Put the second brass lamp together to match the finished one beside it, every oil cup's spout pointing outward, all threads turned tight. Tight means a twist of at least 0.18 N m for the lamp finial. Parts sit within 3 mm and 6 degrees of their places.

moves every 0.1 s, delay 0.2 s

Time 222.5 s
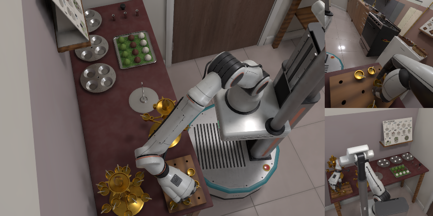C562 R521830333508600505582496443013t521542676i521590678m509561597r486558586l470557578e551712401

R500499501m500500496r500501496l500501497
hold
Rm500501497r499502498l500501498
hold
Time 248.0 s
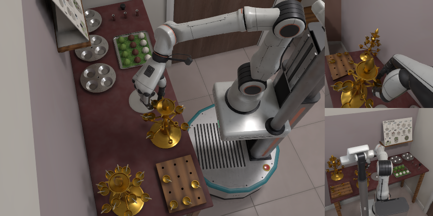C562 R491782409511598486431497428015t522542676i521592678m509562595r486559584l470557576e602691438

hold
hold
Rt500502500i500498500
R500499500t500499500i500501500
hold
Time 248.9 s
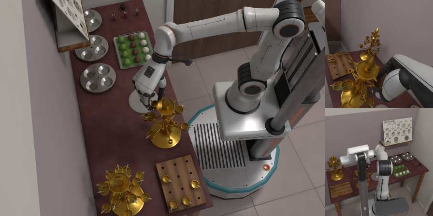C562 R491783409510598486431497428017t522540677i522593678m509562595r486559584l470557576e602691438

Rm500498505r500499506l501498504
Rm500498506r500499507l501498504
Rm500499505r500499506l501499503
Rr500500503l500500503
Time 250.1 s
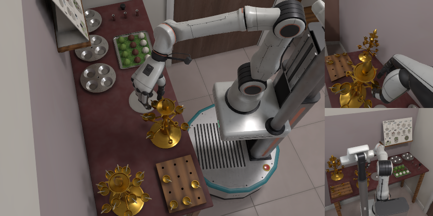C562 R489779409510598486429497429021t522537677i522597678m509561605r486557594l469555585e602691438

R468494469508514502500
R475497458507514503500
R487500448506512504500
R500503443505509505500
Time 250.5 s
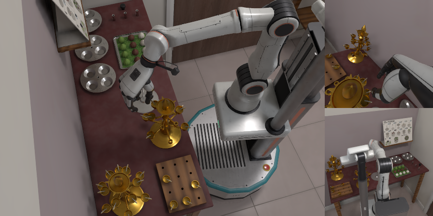C562 R475775401509599494418504443021t522537677i522597678m509562605r486557594l469555585e595691438

R512508443504508506500
R520512446503508505500
R527516452503509504500
R531518459502510504500
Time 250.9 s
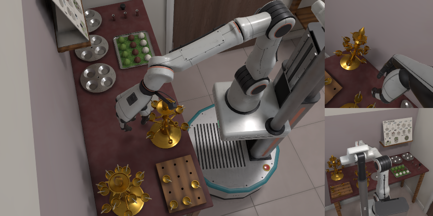C562 R475778375503600503409504459021t522537677i522597678m509562605r486557594l469555585e592691437

R536521464501511504500
R539523467501512503500
R541526467502513502500
R539527466503514502500
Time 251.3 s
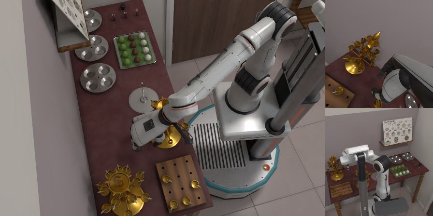C562 R487785359499600506404501472021t522537677i522597678m509562605r486557594l469555585e592691436

R535530464505517502500
R528531462507518501500
R519530463509518499500
R511527466509518498500
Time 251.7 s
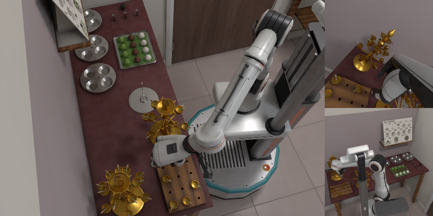C562 R505798343496599513400496497021t522537677i522597678m509562605r486557594l469555585e585693420

R505525469509517497500
R501524471509516496500
R499523473508516496500
R498522474507515496500
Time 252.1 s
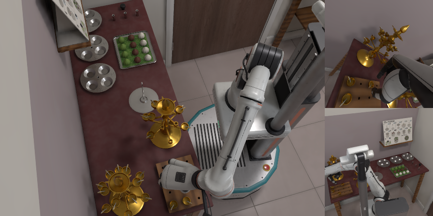C562 R510808330501597526402495520021t522537677i522597678m509562605r486557594l469555585e579702399

R497523476507514496500
R497523480506512496500
R498521487504508496500
R499514494502505498500
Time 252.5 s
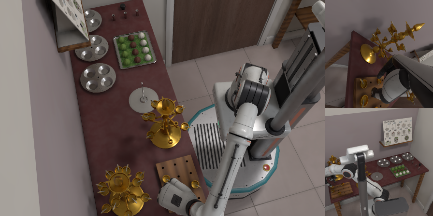C562 R510818319512593536409496542021t522537677i522597678m509562605r486557594l469555585e570721377

R499505499500502499500
R500500501
hold
hold
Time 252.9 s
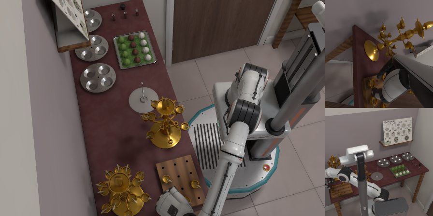C562 R510824315518590539413496549021t522537677i522597678m509562605r486557594l469555585e567732369

R500502502
R500505502499499500500
R500508502
R500509502m499500500
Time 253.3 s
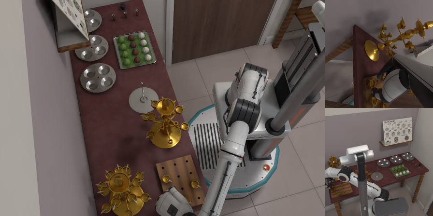C562 R510825315518590538413497549021t522537677i522597678m509562605r486557594l469555585e567732369

R500508501
R501506501i501499500
R501504501
R500502501
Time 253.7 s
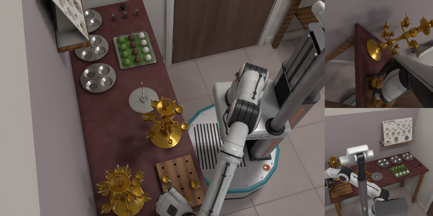C562 R510828315518591538413497548021t522537677i522597678m508562605r486557594l469555585e566732369

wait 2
Rt500503500i500497499
Rt500505500i500494499
Ri500495500
Rt500505500
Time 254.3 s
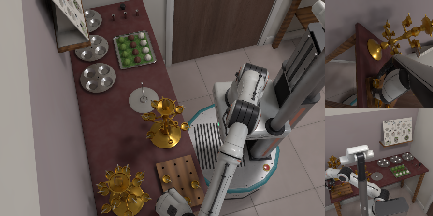C562 R510830315518591538413497548019t521538677i523595678m508562605r486557594l469555585e566733369

Rt501500500i499501500
Rt501503499i500497499m500500499r500500499l501501499
Rt501507498i500493498m500500496r500500496l501501497
Rt501510498i500491498m501500495l501501496
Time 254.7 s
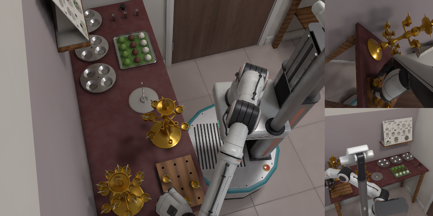C562 R510830315518591538413497548016t521540677i523592678m508561605r486557594l469555585e566733369

Rm501500495r500500496l501501496
Rt501507499i500495499m501500495r500500496l501501496
Rt500504499i499498499m500500496r500500496
Rm500500496r500501496l500500497
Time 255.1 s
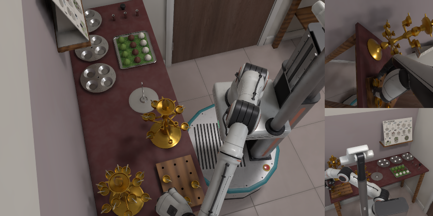C562 R510830315518591538413497548014t521542676i523591678m509562600r486557590l470556581e566733369

Ri500497499m500501497r499501497l500501498
Rr499502498
R501497501
R501494501
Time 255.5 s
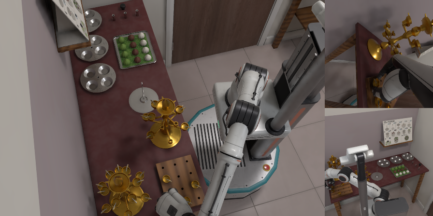C562 R510830315518591538413497548015t521541676i522591678m509562595r486558584l470558576e566733369

R500490501
R501487502
R503484506500503501500
R506482511500507501500
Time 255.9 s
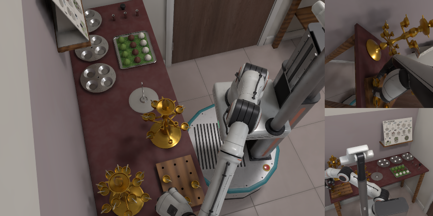C562 R510827315518591538413497548015t521541676i522591678m509563595r486559584l470558576e566732369

R509481518500513500500t500505499i500496499
R512481525500518500500t500506499i500495499
R515482531499522500500t500507499i501494499m500500498r500501498l500500499
R519482536499525500500t500508498i501493498m500501497r500501497l500501498
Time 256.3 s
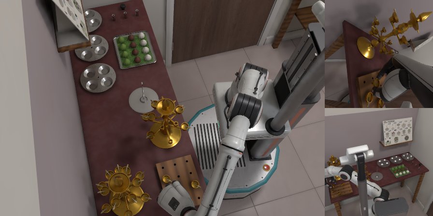C562 R513820321522591534421496561015t521541676i522591678m509563595r486559584l470558576e567728372

R519481540500528500500i501492498m500501496r500501497l500501497
R519480540501528499500t501509498i501491498r500501497
R518480540500527499500i501491498m500500498
R517479541500528499500r499501498l500500499
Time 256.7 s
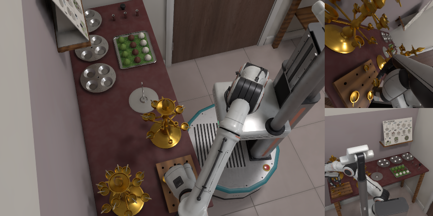C562 R521811337533592520454498589015t520542676i522591678m509564591r486560581l469559573e566716384

R515477542500528498500m500500499
R514476542499527498500
R513475541499527498500
R513475542499527498500
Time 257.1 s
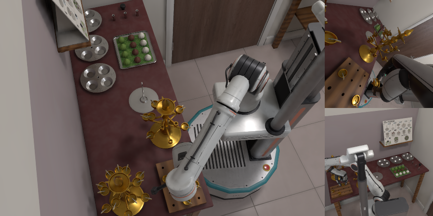C562 R527803352537593504488500599014t521542676i522591678m509564589r485561579l468559572e567707395

R511476544499527498500
R510477544499527498500
R508478545499527499500
R506479546500527499500
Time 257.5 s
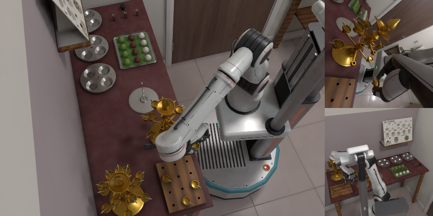C562 R532792369536592485529504596014t521542676i522591678m509564589r485561579l468559572e572698413

R505480547500526498500
R504481547501526498500
R503482546501526498500
R501483545501527498500
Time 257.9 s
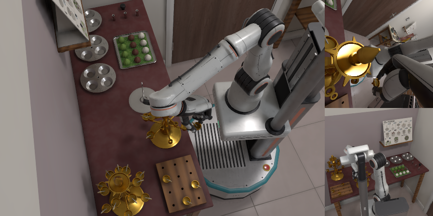C562 R533783387527591469565506576014t521542676i522591678m509564589r485561579l468559572e582692430

R497485542501527498500
R492487539501528498500
R484490534501528498500
R477493527502528497500
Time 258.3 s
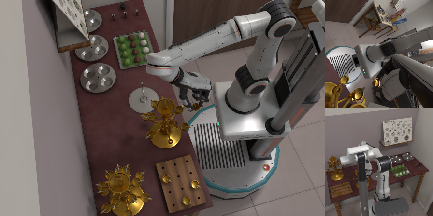C562 R532776405514591460590505543014t521542676i522591678m509564589r485561579l468559572e592691438

R468498516501527496500
R463503508501525497500
R464505502500521498500t500509498
R469505500500517498500
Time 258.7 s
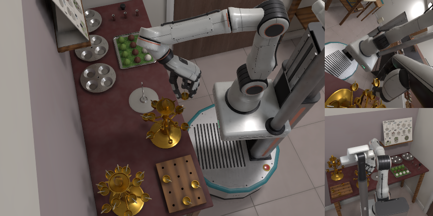C562 R519774415501591458600500502014t521542676i522591678m509564589r485561579l468559572e588691438

R477506499500513499500
R484506499499509501500
R492503500
hold
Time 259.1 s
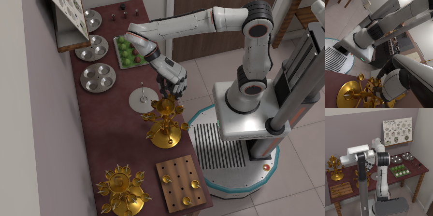C562 R507777414496591459598495479014t520542676i522591678m509564589r485561579l468559572e577693439

R501499500500500501500t500507498i501492498
Rt500504499i500495499r500501500
Rt500503499i500496499m500499502r500500502l501499502
R502501500500501501500m500499504r500499503
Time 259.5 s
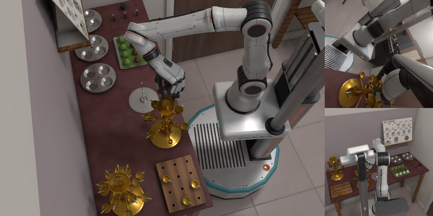C562 R505777414494591459597496477015t520542676i522591678m509564589r485561579l468559572e576693439

R502503500m500499504r500499503l501499503
R501503500m500500503r500499503
R501503500
R501504500
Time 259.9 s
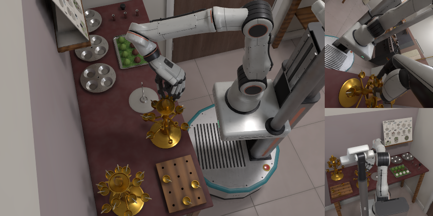C562 R506779414493591459597497476015t520541676i522591678m509562593r486560583l469558575e577693439

R501505501
R501505501
R501504501
R500504501
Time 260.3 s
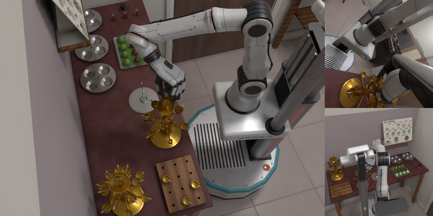C562 R506781414493591459597497476015t520541676i522591678m509563593r486559584l469558576e576693439

R500503500
R501502500
R501500500
hold
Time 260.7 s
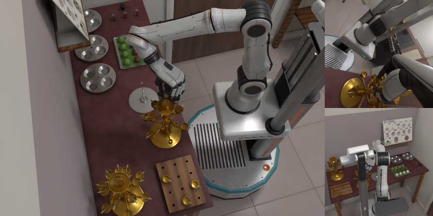C562 R506783414493591459597497476015t520541676i522591678m509563593r486559584l469558576e576693439

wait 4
Rt500503499i500497499m500500501l501500501
Rt500501500i500499500l501500500
Rt500499500i500501500m500500499l500500499
Ri500501500m500500499l500500499
Rt500498500i500502500
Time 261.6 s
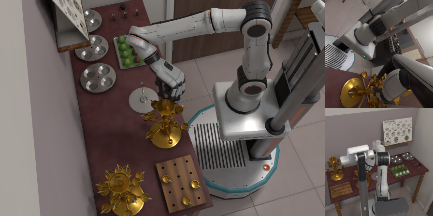C562 R506782414493591459597497476016t520541676i521592678m509562594r486559584l469558576e576693439

Rt500497500i500503500
Ri500502500
Rt501498500m500499504r500500503l501498503
Rm500499507r500498507l501498506
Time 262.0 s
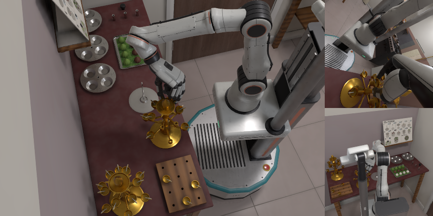C562 R506782414493591459597497476019t519539676i522594678m510562593r486559584l469558576e576693439

Ri500501500m499500506
R501498501t501500500m499501506r500498505l501500505
R501496501m499501505r500500503
R501493501m500500503l500500502
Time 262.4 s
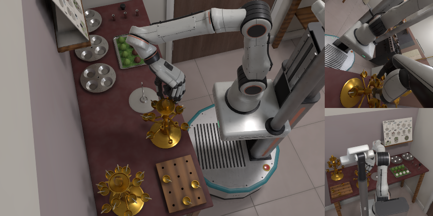C562 R506782414493591459597497476021t520537676i522596678m509561599r486557590l469556581e576693439

R505488503500499500500m500500503l500500502
R511484505501496500500r500500501
R520481505503492499500m500500502
R528482503505488499500
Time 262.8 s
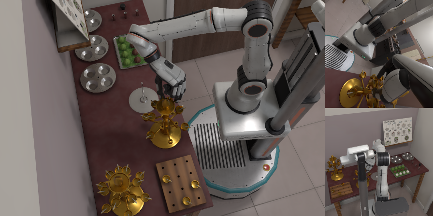C562 R507778415493591459597497477021t521537676i522597678m509561604r486557593l469556584e579692439

R536483498507484500500
R539486492508481500500
R536494480509478500500
R529503469510477501500
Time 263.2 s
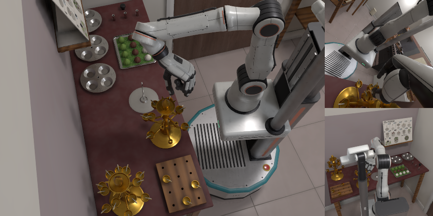C562 R520771416499594465600500497021t521537676i522597678m509561605r486557594l469556585e591691438

R521510460510477502500
R514515455509479502500
R507520454509480503500
R501523454507480504500
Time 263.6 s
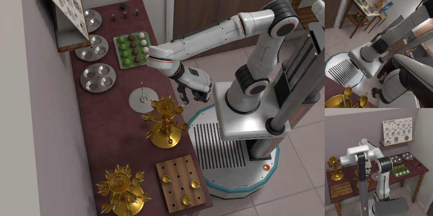C562 R532773403504598481595502530021t521537676i522597678m509561605r486557594l469556585e592691437

R494525455506481504500
R487528458505482504500
R482530460504483505500
R479531461504484505500
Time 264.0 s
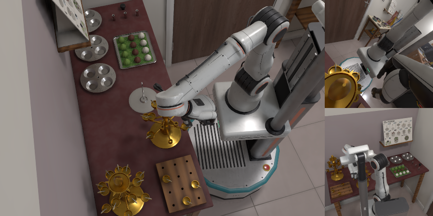C562 R531784384502600495582501557021t521537676i522597678m509561605r486557594l469556585e580693426

R477532462504485505500
R475533463504485506500
R475533464504485507500
R476533464504486507500
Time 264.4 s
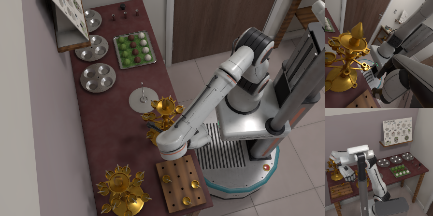C562 R523796369497600503568500573021t521537676i522597678m509561605r486557594l469556585e571698412

R477532465504486507500
R478531468504487507500
R481528473503489507500
R484525478502491506500
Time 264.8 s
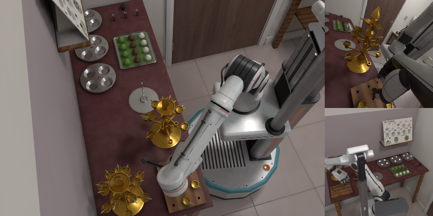C562 R512810353487599510552498586021t521537676i522597678m509561605r486557594l469556585e563710394

R489520485501493504500
R494516492500496503500
R498509497
hold
